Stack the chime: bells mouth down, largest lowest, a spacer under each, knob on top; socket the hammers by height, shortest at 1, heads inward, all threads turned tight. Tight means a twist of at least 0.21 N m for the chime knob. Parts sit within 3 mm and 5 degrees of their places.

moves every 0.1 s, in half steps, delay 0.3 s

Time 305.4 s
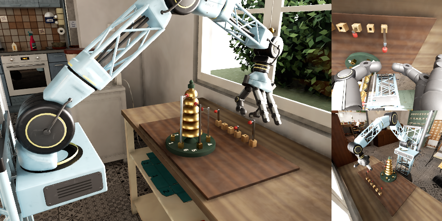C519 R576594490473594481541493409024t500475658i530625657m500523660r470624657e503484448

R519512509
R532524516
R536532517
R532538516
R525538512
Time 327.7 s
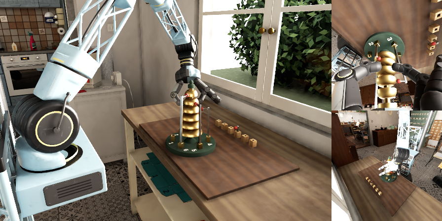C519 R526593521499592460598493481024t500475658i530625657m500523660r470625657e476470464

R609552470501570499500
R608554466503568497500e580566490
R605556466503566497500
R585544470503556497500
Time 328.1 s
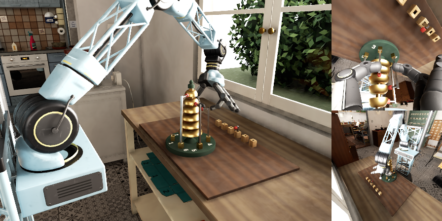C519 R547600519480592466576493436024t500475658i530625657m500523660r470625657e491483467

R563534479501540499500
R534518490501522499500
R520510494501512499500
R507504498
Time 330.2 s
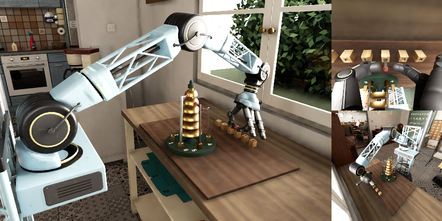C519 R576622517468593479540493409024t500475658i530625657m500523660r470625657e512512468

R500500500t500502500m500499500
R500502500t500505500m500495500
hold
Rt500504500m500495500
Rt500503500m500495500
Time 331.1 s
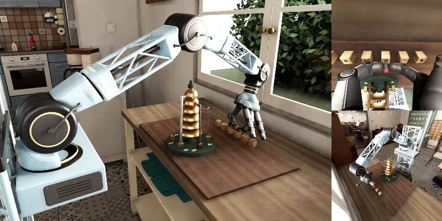C519 R576622517468593479540493409011t500481658i530625657m500515660r470625657e513512468

Rt500500499m500498499
R500500500t500502498i500497503m500495497r500497502
R500498500t500504496i500493506m500492494r500493506
R500494500t500506496i500493506m500491494r500493506
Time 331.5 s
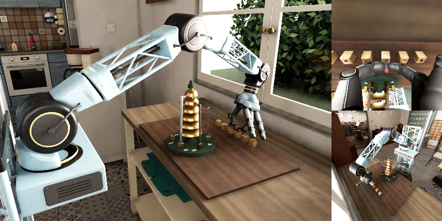C519 R576622517468593479540493409005t500483658i530625657m500512661r470625657e513512468

R499482499t500505498i500492506m500493497r500492506
R499468499t500503499i500492506m500495498r500492506
R496454499500498500500i500492506r500492506
R492442500500494500500i500492505r500492505
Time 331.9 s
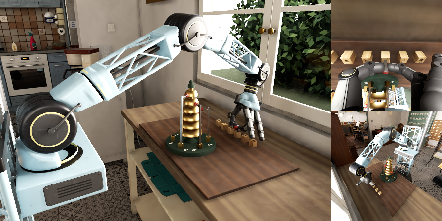C519 R576621517468593479540493409002t500484657i530617663m500510659r470617663e512511468

R479440505500482500500i500492505r500492505
R461448513500466497500i500493504r500492505
R443460521500450497500i500493504r500492504e455442505
R433466525501438499500t500504499i500494503
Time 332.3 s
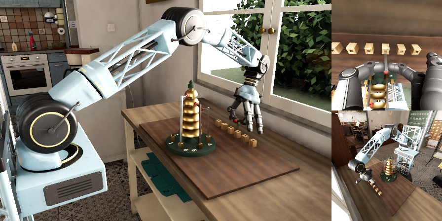C519 R574611517470593478545494411003t500484657i530607670m500510659r470607670e509505467

R427468526501430499500t500505498i500495502m500493496
R422470529503428497500i500496502m500491496r500496502
R418472527503426497500t500506497i500496502m500490495r500496502
R416476523504426498500t500507497m500489494
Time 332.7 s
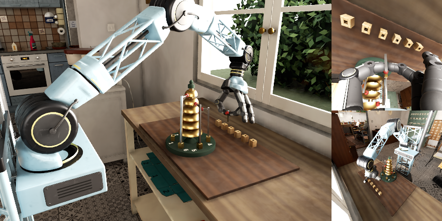C519 R562604521482593469576493436003t500484657i530599674m500510659r470599674e499492468

R411482516503426500500t500508496i500497501m500488493
R405488508503426500500e441432473
R401494501503426500500t500508496m500487493e442434466
R399496494501426501500e440436461
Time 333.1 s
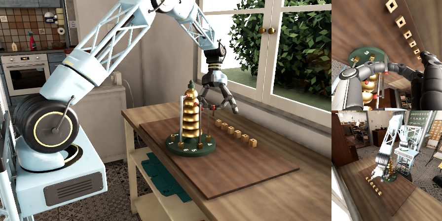C519 R545599526501595467598493482002t500485657i530595676m500510659r470595676e485478467

R396496491501426501500e439442460
R395498490501426501500e440446459
R403504481500428500500e444452457
R415512471496428499500
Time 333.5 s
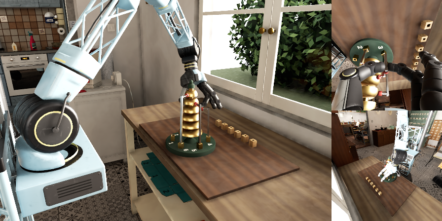C519 R525598526517595474594493534001t500485657i530594676m500510659r470595676e473465459

R430520460493428496500
R440528450493428493500
R448530444494432492500
R452532442495434490500
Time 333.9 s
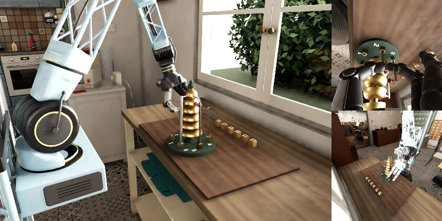C519 R508600521530594484564493576001t500485657i530594676m500510659r470595676e462456451

R463526452497444492500
R470520464498460493500
R485512478498476496500
R494506489499488499500
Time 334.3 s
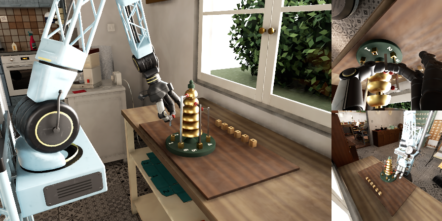C519 R499607510541591497523493597001t500485657i530594676m500510659r470595676e453451445

R497502494
R499500499500500500500t500505497m500491495r500499500
Rt500503499i500499500m500494498
Rm500494497
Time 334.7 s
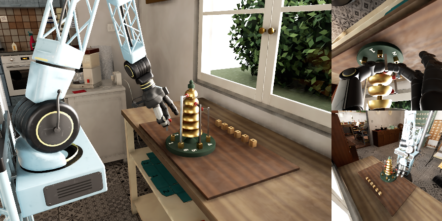C519 R497608507543590502511493599001t500485657i530594676m500510659r470595676e450449444

R500500500500500500500i500501500
Ri500501500
hold
hold
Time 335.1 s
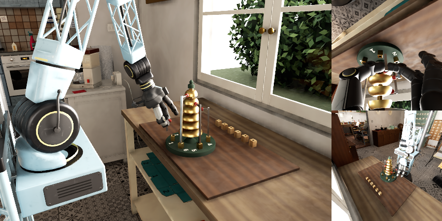C519 R497608507543590502511493599002t500484658i530594676m500510660r470594676e450449444

R504500496
R511500491501500501500
R519502485504500501500
R525504479
R522508479504500501500
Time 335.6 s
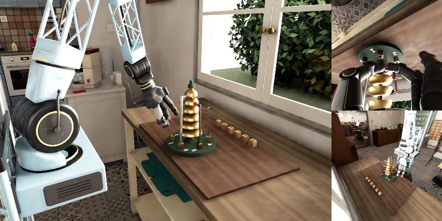C519 R498608506543590502511493599002t500484658i530594676m500510660r470594676e450449444

R518512484
R511516491
R506516497
R503514497
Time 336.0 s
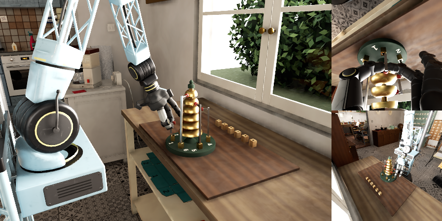C519 R502610503542591504511490599002t500484658i530594676m500510660r470594676e451449442

R501508499
hold
R500502500
hold
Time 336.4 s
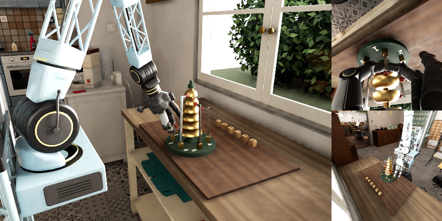C519 R503613502542591504511490599002t500484658i530594676m500510660r470594676e453450444

R500500500
hold
hold
hold
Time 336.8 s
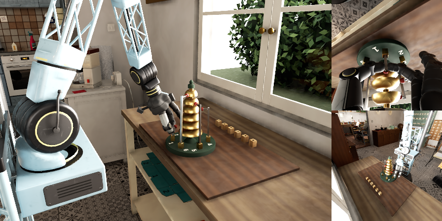C519 R503613502542591504511490599002t500484658i530594676m500510660r470594676e453451444

R500502500
R500508500
R500514500
R500518500
R499518499
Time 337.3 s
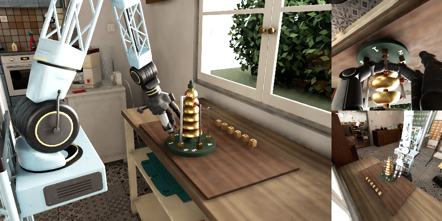C519 R503614502542591504511490599002t500484658i530594676m500510660r470594676e454451445

R500514497
hold
R500502500
hold
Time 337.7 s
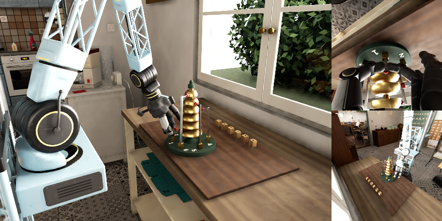C519 R503617502542591504511490599002t500484658i530594676m500510660r470594676e456452447

R500502500
hold
hold
hold
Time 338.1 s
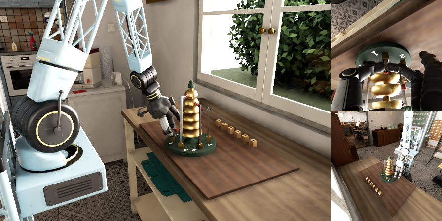C519 R503617502542591504511490599002t500484658i530594676m500510660r470594676e456453448

R500498500t500502499m500497498
Rt500499500m500499500
R500498500m500501500
Rt500499500
Rt500499500
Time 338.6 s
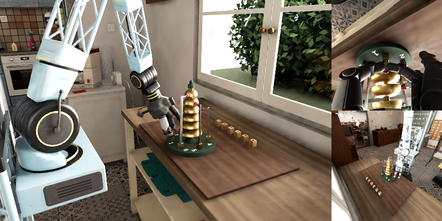C519 R503617502542591504511490599003t500484658i530594676m500511660r470594676e456452448

Rt500499500m500501500
Rt500495500i500502499m500505499r500502499
Rt500491500i500515492m500511500r500515492
Ri500517491m500510500r500520489
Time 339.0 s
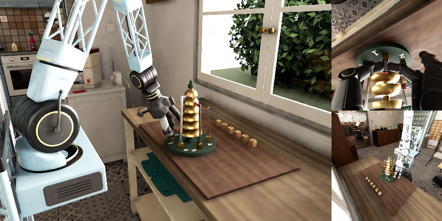C519 R503617502542591504511490599006t500482658i530594676m500512660r470594676e456452448

Rt500496500i500519488m500506500r500520488
Ri500516489r500516489
R500498500i500512490r500511492
R500496500i500508494r500507494
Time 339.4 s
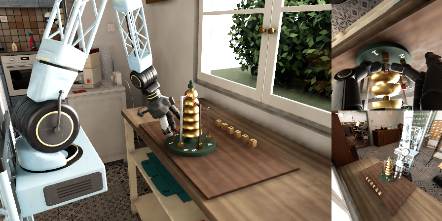C519 R503617502542591504511490599024t500475658i530611667m500522660r470613666e456452448

R497484500
R493466499i500502498r500502498
R486444498499500504500r500504496e473474450
R476428497498498509500r500504496
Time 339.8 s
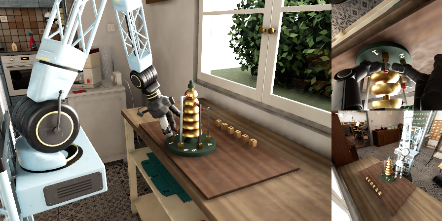C519 R503617502542591504511490599024t500475658i530623658m500522660r470622659e455452447

R470420497496498513500
R463418499496500516500r500504496
R465420500497500519500
R465420500497500521500
